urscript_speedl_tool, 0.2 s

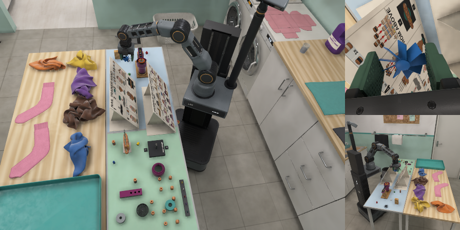R -217 1062 1158, -1 100 0, 100 1 -6, 57. Base. Camera 1347, 6 83 56, 100 -7 0

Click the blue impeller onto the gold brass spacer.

speedl(in_tool([-0.006, 0.002, 0.001, 0.00, 0.00, 0.00]), a=5)
rq_move(125)
set_base([-0.153, -0.002, 0.16])
